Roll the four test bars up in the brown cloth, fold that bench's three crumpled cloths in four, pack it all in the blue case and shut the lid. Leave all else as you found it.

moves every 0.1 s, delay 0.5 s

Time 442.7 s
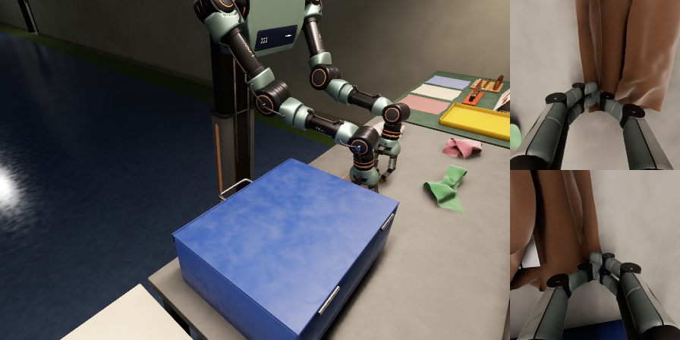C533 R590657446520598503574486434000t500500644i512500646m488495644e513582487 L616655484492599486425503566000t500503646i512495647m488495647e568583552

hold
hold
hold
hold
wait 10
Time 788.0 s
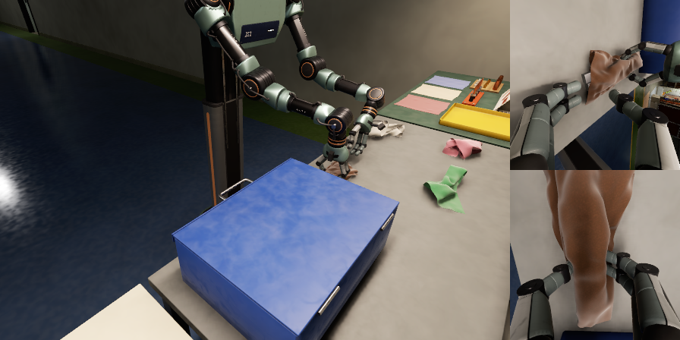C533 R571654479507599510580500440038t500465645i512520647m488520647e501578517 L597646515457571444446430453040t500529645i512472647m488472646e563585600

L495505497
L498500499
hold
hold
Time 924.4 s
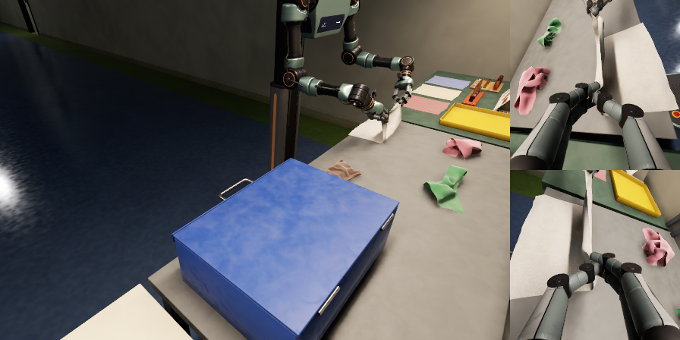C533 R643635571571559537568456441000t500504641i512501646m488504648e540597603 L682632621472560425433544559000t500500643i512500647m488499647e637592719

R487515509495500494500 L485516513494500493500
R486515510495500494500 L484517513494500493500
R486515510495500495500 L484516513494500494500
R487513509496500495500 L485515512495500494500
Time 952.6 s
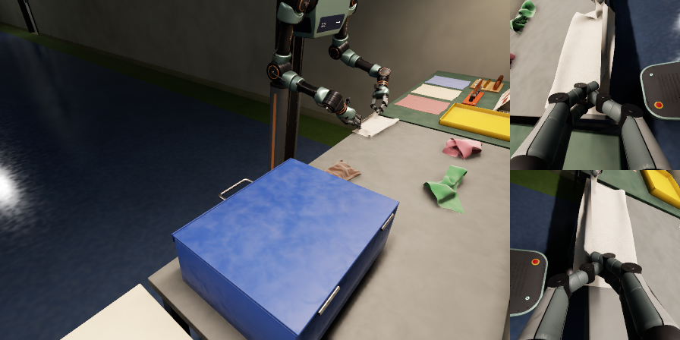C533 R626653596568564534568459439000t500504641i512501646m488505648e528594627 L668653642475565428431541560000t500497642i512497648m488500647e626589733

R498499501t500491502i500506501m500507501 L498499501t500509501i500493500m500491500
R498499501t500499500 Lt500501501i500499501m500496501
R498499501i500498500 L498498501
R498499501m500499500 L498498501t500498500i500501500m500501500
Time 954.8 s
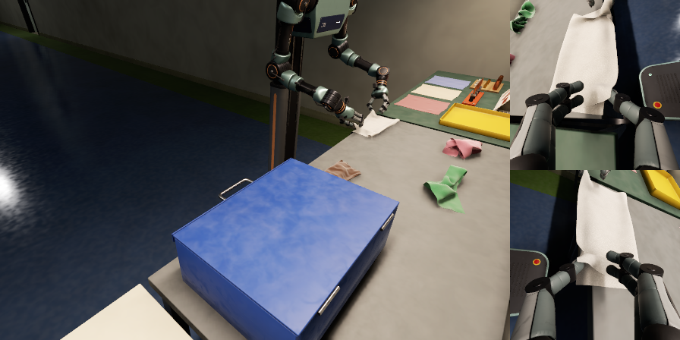C533 R625652598568565534568459439032t500475645i512524647m488524647e527594628 L667652643475565428431541560032t500525645i512476646m488476646e625588735

R487488494 L504488513
R488488494 L504488512
R488488494 L503488512
R492492497 L501493508
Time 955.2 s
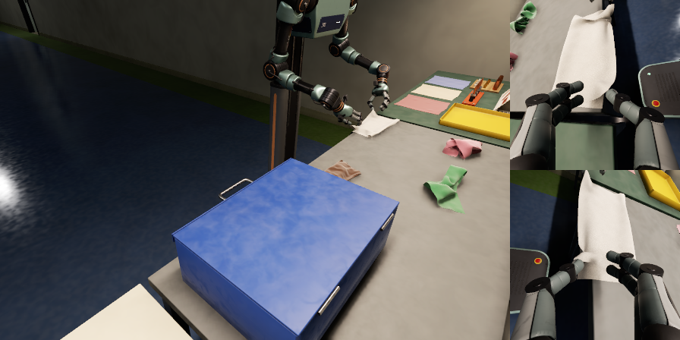C533 R620648596568565534568459439032t500475645i512524647m488524647e521593626 L668649647475565428431540560032t500525645i512476646m488476646e628584742

hold
hold
hold
hold
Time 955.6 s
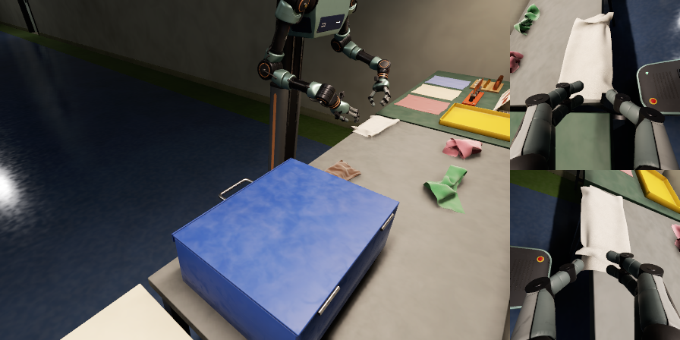C533 R616644593568565534568459439032t500475645i512524647m488524647e515592623 L670644653475565428431540560032t500525645i512476646m488476646e632579749

hold
R499500499
hold
R500500499
hold
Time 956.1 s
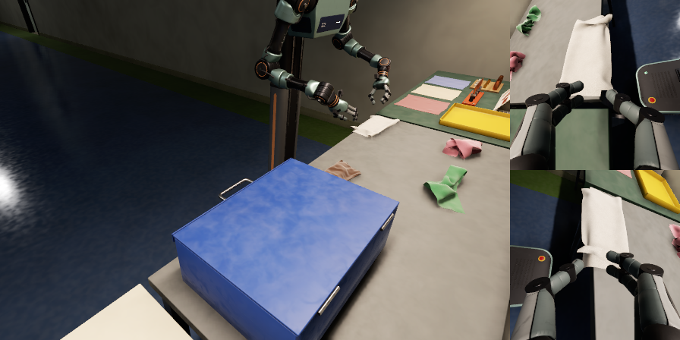C533 R614642593568565534568459439032t500475645i512524647m488524647e514592622 L670643654475565428431541560032t500525645i512476646m488476646e633578750

hold
hold
B500497504
B500493511
B499487520
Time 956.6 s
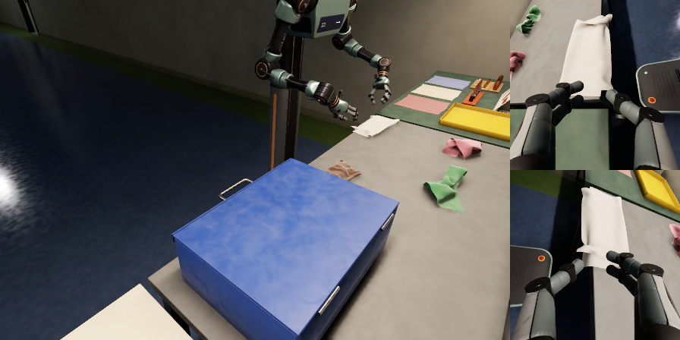C533 R614643592568564534568459439032t500475645i512524647m488524647e514592622 L670643654475565428431541560032t500525645i512476646m488476646e633578750

B499482527
B498476536
B498471544
B498467551
B499463556
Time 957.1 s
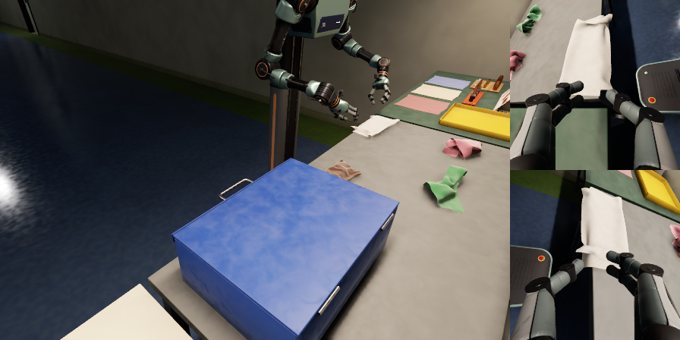C533 R615643592568565535570459441032t500475645i512524647m488524647e513592619 L670643655477565427430541559032t500525645i512476646m488476646e629578750

B499458563
R499500498 B498456567
B498453572
B499449577
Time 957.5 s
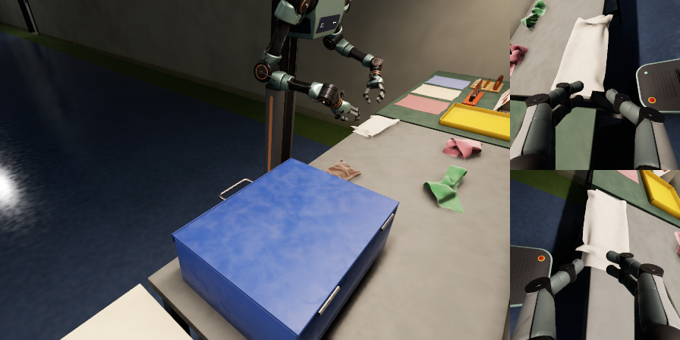C533 R615643590563565543576459449032t500475645i512524647m488524647e512592604 L663643659485565425424541550032t500525645i512476646m488476646e610578748

B499446581
B499446582
B499443587
B500444586
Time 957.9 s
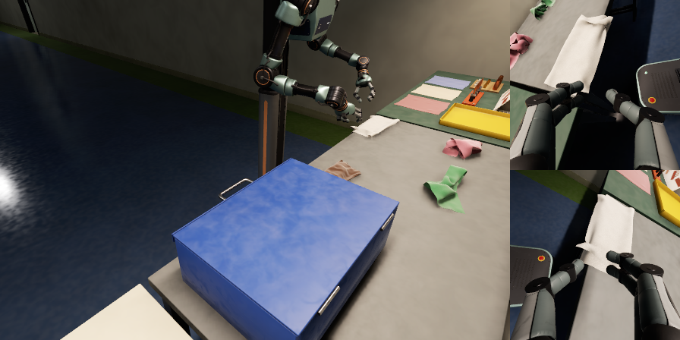C533 R617643587554565554584459464032t500475645i512524647m488524647e512592581 L651643664499565424416541535032t500525645i512476646m488476646e581578742

B499443587
L501499499 B499445584
B499446582
B499446582
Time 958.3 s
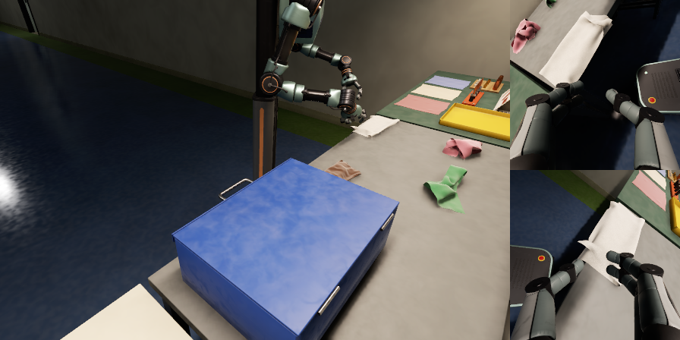C533 R620643584540565565590459485032t500475645i512524647m488524647e520592553 L634643666517565426410541514032t500525645i512476646m488476646e548578725

B499449579
B499452574
B499454570
B498457565
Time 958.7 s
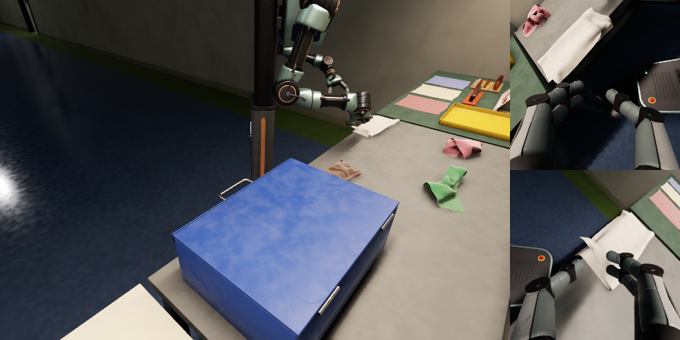C533 R623643582523564573591459508032t500475645i512524647m488524647e535592527 L617643665535565432409541491032t500525645i512476646m488476646e519578701

B498462558
B498466551
B499470546
B499475538
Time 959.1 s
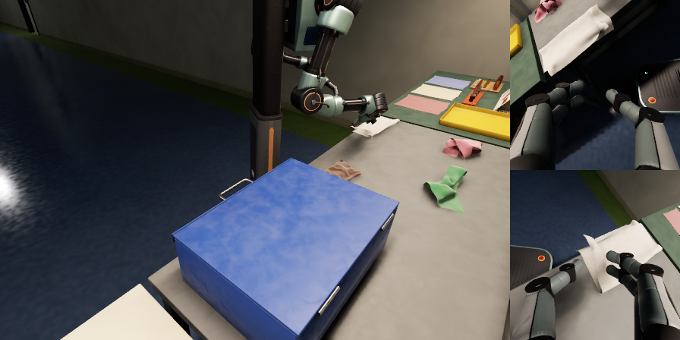C533 R627643581505564576587459528032t500475645i512524647m488524647e553592507 L603643660550565442413541471032t500525645i512476646m488476646e499578674

B499481530
B499486522
B499491515
hold
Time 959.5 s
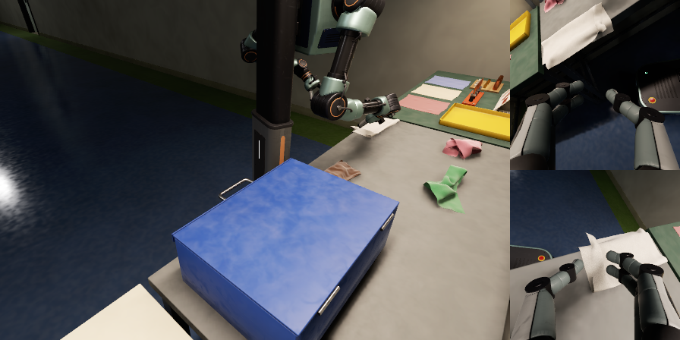C533 R630643580493564576581459542032t500475645i512524647m488524647e568592496 L593643655558565451419541457032t500525645i512476646m488476646e489578652

hold
hold
hold
hold
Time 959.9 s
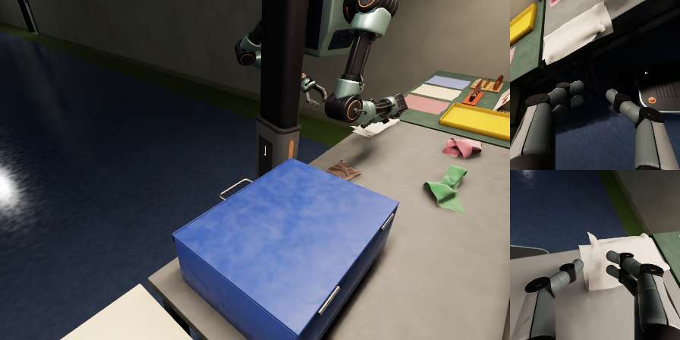C533 R632643580486564575577459549032t500475645i512524647m488524647e575592492 L588643651562565456423541451032t500525645i512476646m488476646e486578642

hold
R502499498500494496500i500499500 L504501493502502496500t500505500i500496500m500496500
R503499498500487491500t500501500m500499500 L508504487504505492500t500513500i500487500m500487500
R504499498499484489500 L510505485504506490500t500513500i500487500m500487500
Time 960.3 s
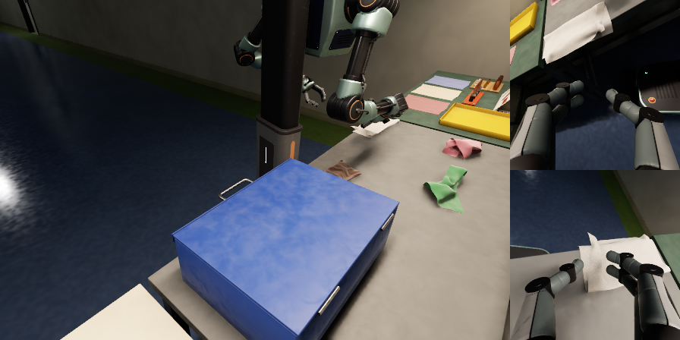C533 R632643581486565575577459549032t500475645i512524647m488524647e575592492 L588643652563565456423541450032t500525645i512476646m488476646e485578642

R504499498499484489500 L510505485504506490500
R504499498499484490500 L509505485505505490500
R503499498500484490500 L509505485505505490500
R503498498500484490500 L509505485505506490500
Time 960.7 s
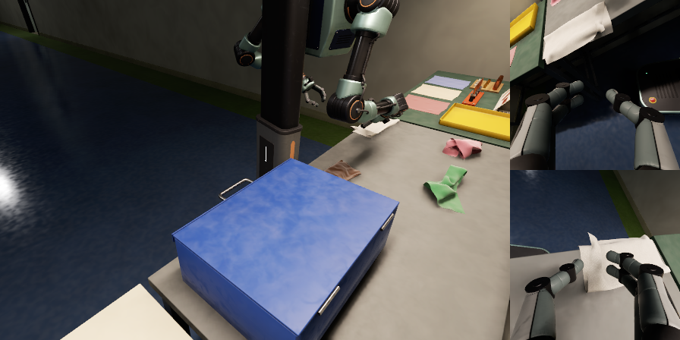C533 R632643580485565574573456553032t500475645i512524647m488524647e577592492 L589643650564563456424544453036t500527646i512474646m488474646e486580639

R503498498499484489500 L510505485504506490500
R503499498499484489500 L509505486504505490500
R503499499500484490500 L509505485504505490500
R503499498499484490500 L509505485505506490500
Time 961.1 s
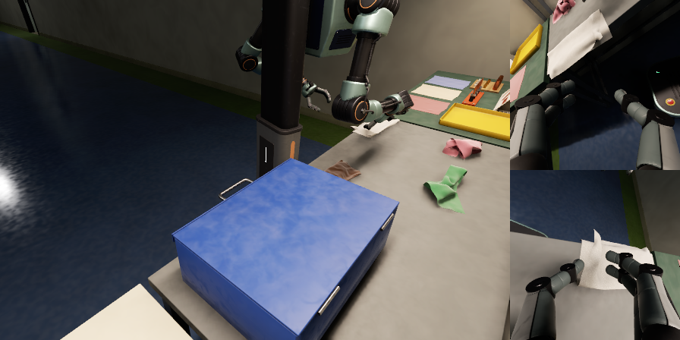C533 R634643580478569569551448568030t500476645i512523647m488523647e582594494 L593646644569556455428558462058t500538645i512463646m488463646e490584632

R503498498499484490500 L510505485505506490500
R503498498500485490500 L509505486504506490500
R503499499500484489500 L509506485504506490500
R503499499499484489500 L509505485505506490500
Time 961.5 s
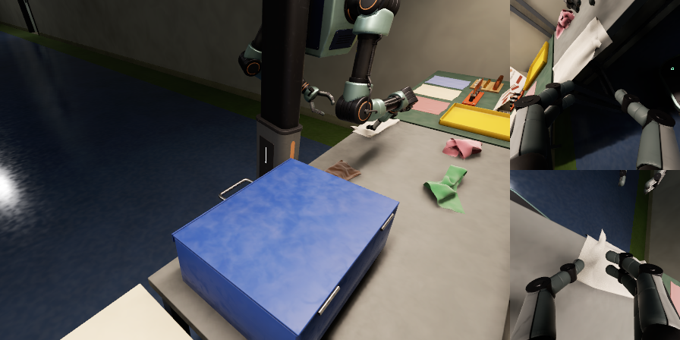C533 R635642579474573563525442578030t500476645i512523647m488523647e586595497 L597648638573549452435570472059t500539645i512463646m488463646e494588626

R503498498499484490500 L510505486505505490500
R503498498499484490500 L509505486504505490500
R503499498499485489500 L509505485504506490500
R502499498500485489500 L509505485505506491500
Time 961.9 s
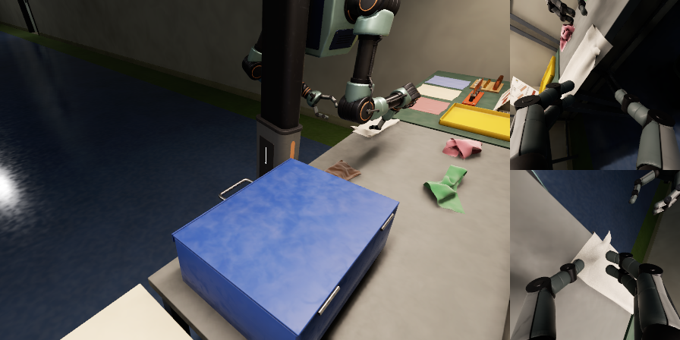C533 R636642578471577556498441580030t500476645i512523647m488523647e588596501 L602650632575541448444581482059t500539645i512463646m488463646e500591621

R502498498500484490500 L510505486505505491500
R503498499499484489500 L510505485504506490500
R503499499499485489500 L509505485504506490500
R502499499499485490500 L509505486505506490500
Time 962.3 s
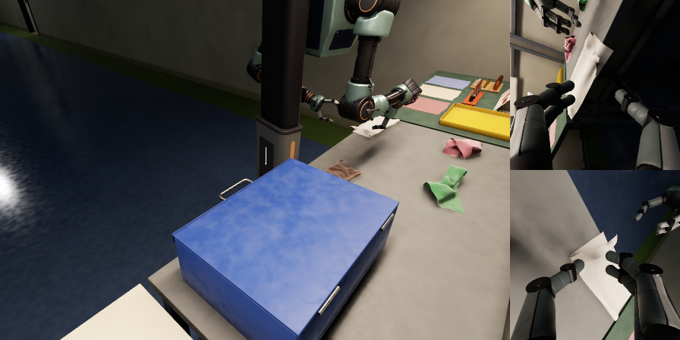C533 R638642577471583549470444577030t500476645i512523647m488523647e588596506 L606653626577533445456589492059t500539645i512463646m488463646e506593617

R502499498499484490500 L509505486505505490500
R502500498500485490500 L510506485504505491500
R502504498500487491500 L512507484504505492500
R503513498500491494500 L515511481503504494500
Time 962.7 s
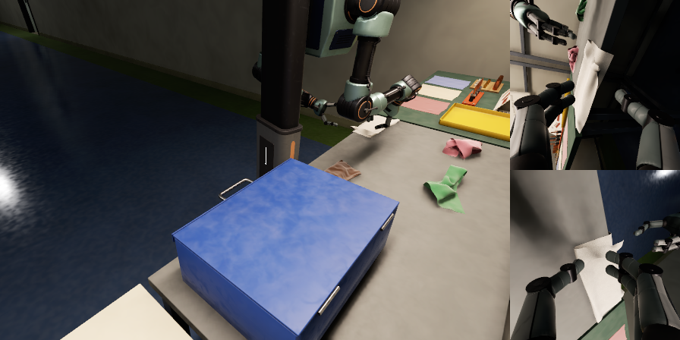C533 R639642577474587542445451568030t500476645i512523647m488523647e588597510 L610655619576526440469595501059t500539645i512463646m488463646e513595615

R503520499499494496500 L516514479502502497500
R502515499 L511510485
hold
L499500499
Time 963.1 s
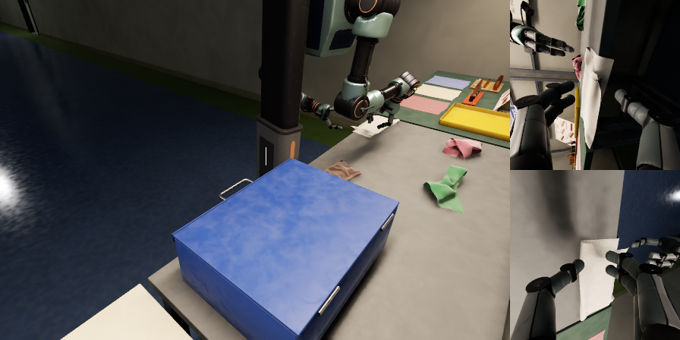C533 R641642576479591536425461553030t500476645i512523647m488523647e586597513 L615657613575519436483598509059t500539645i512463646m488463646e522597615

hold
hold
hold
hold
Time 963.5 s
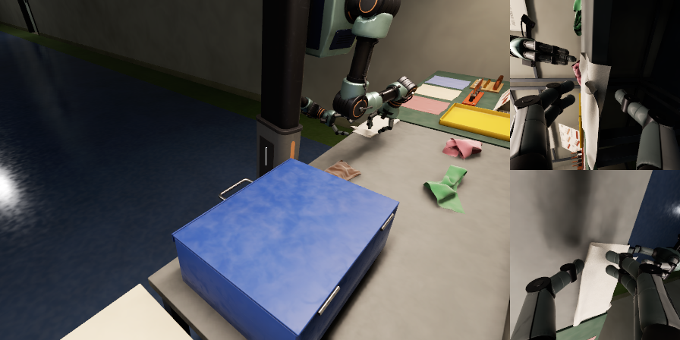C533 R642648576480592534419465548030t500476645i512523647m488523647e586597514 L620662607574518435487598512059t500539645i512463646m488463646e529597613

R499499500 L499500501
hold
L499499500
hold
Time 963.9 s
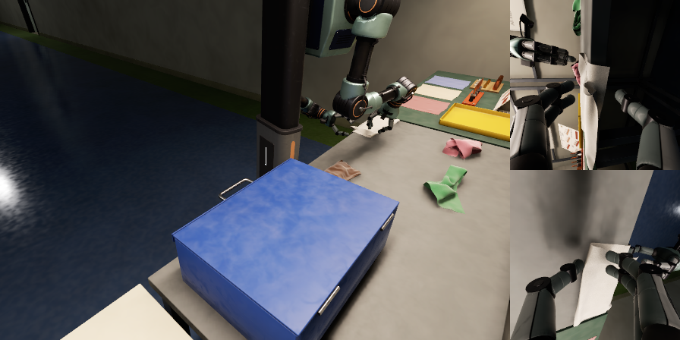C533 R642648576481592534419465548030t500476645i512523647m488523647e586597514 L620662607574518435487598512059t500539645i512463646m488463646e528597613

hold
R499504501 L504499495
R498508502 L508499491
R498510502 L510499490
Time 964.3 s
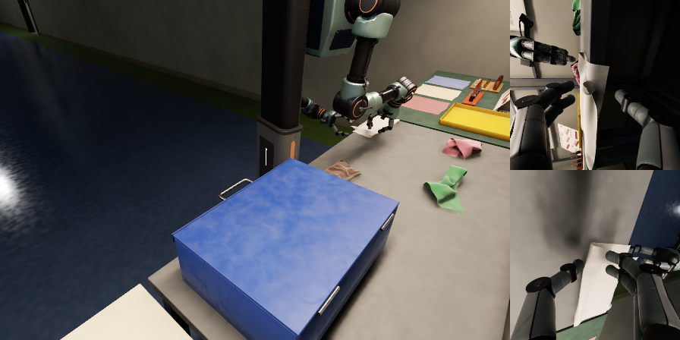C533 R642648576481592534419465548030t500476645i512523647m488523647e586597514 L620662607574518435487598512059t500539645i512463646m488463646e529597614

R498509502 L509499490
R498510502 L510499489
R498509502 L509500490
R498505501 L505500494
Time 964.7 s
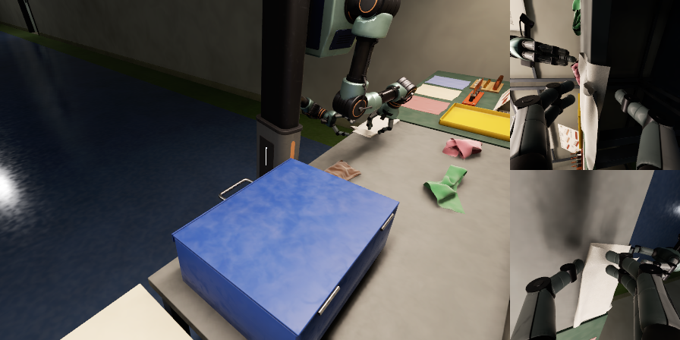C533 R642650577480592534419465548030t500476645i512523647m488523647e586597514 L622662605574518435487598512059t500539645i512463646m488463646e530597613

hold
hold
hold
R499500500t500504500i500495500m500495500 L499498500t500495500i500505500m500505500
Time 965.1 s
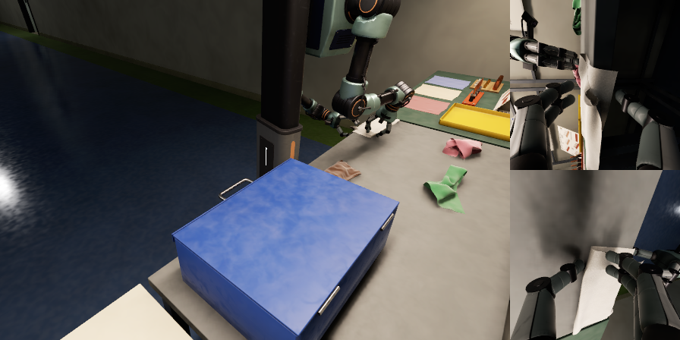C533 R641654578480592534419465548030t500476645i512523647m488523647e585597515 L626662601574518435487598512059t500539645i512463646m488463646e533597611

R498501501 L499497500
Rt500504500i500494500m500495500 L499497500t500495500m500505500
R498500501t500504500i500494500m500495500 L498498500t500495500i500505500m500505500
R497500501t500504500i500494500m500495500 L498498500t500495500i500505500m500505500
R497501501t500504500i500494500m500495500 L498497500t500495500i500505500m500505500
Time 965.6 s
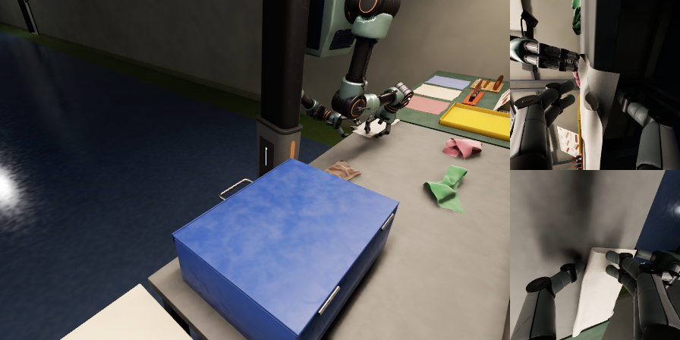C533 R641655578481592534419465548029t500477645i512523647m488523647e585597516 L627662601574518435487598512058t500538646i512463646m488463646e533597610

R498501501t500504501i500494500m500495500 L499497500t500495500i500505500m500505500
R498500501t500504501i500494500m500495500 L499497500t500495500i500505500m500505500
R498500501t500504501i500494500m500495500 L499497500t500495500i500505500m500505500
R498501501t500505500i500494500m500495500 L499497500t500499500i500505500m500505500
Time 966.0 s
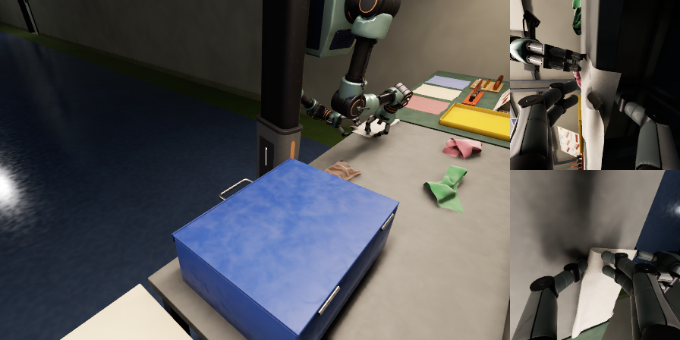C533 R640655579481592534419465548016t500482645i512515647m488516647e585596516 L626661601574518435487598512045t500532646i512469646m488469646e533597610

R498501501t500506500i500494500m500494500 L499497500t500501500i500505500m500505500
R497501501t500505500i500494500m500494500 L499497500i500505500m500505500
Rt500505500i500494500m500494500 L498497500i500505500m500505500
Rt500502499m500493499 Li500505500m500505500
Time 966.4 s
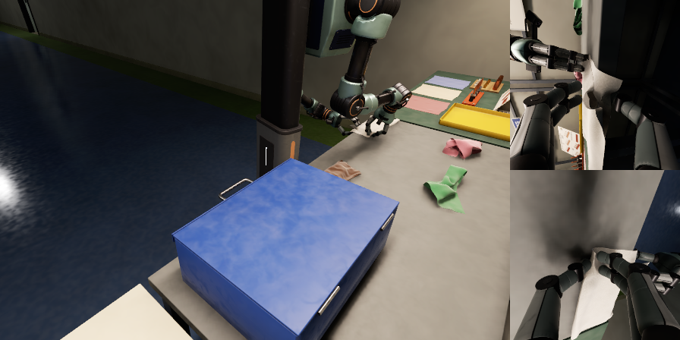C533 R640656579481592534419465548005t500488646i512509647m488511647e584596517 L626660601574518435487598512034t500526646i512475646m488475646e532597610

Rt500508497i500491496m500493497 L499498500i500505500m500505500
Rt500520489i500482490m500484491 L499497501i500505500m500505500
Rt500531481i500474484m500476486 Li500505500m500505500
Rt500532479i500472483m500474485 L498497500i500505500m500505500
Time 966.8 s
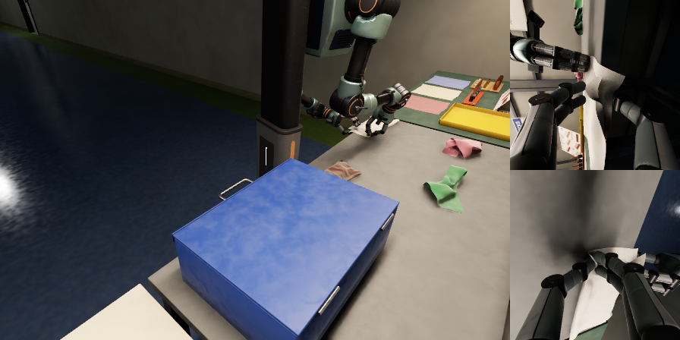C533 R639656580481592534419465548000t500492646i512505649m488507648e584596518 L626659601574518435487598512029t500527646i512480646m488481646e531597609

Rm500476486 Li500505500m500505500
L499497500i500505500m500505500
Li500505500m500505500
Rt500526484i500475486m500479488 Li500505500m500505500
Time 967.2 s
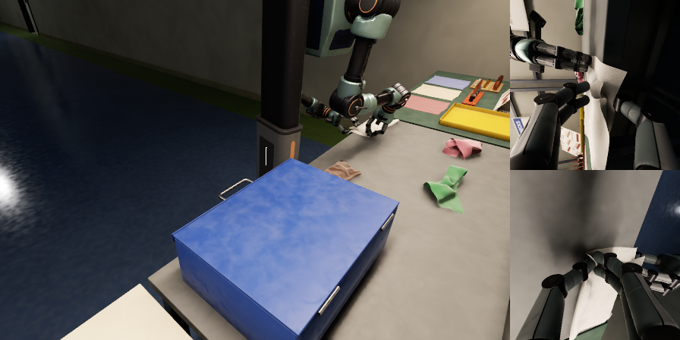C533 R639656580481592534419465548000t500493646i512504648m488504647e583596518 L626659602574518435487598512024t500527646i512486646m488486647e530597609

Rt500529481i500473484m500477486 Li500505500m500505500
Li500505500m500505500
Li500505500m500505500
Lt500493498i500504498m500504498
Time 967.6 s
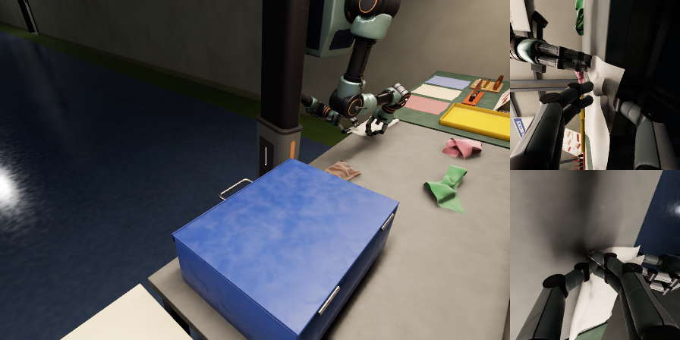C533 R639656580481592534419465548000t500495645i512504648m488503646e583596518 L626658602574518435487598512018t500527646i512492647m488492647e530597609

Lt500481493i500512493m500512493
Lt500470487i500520488m500519488
Lt500473487i500520488m500519488
Lm500519489
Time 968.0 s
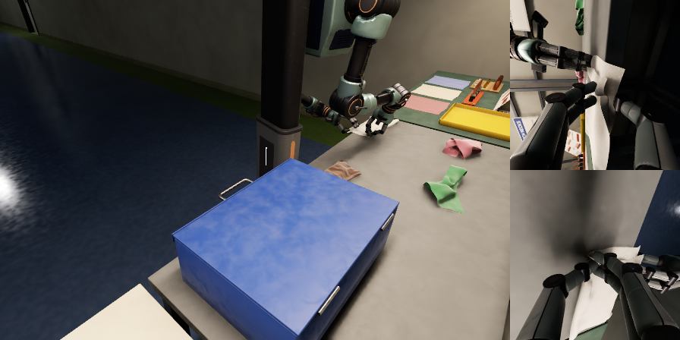C533 R639656580481592534419465548000t500495645i512504648m488503646e583596518 L626658602574518435487598512012t500527646i512497647m488497647e530597609

hold
hold
hold
hold
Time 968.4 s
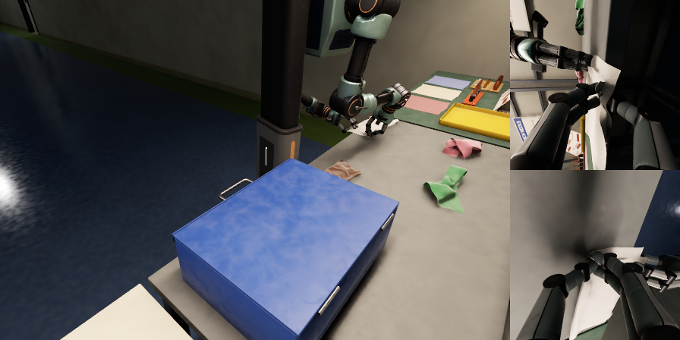C533 R639656580481592534419465548000t500496645i512504648m488503646e583596518 L626658602574518435487598512000t500515642i512503644m488503643e530597609

hold
hold
hold
hold
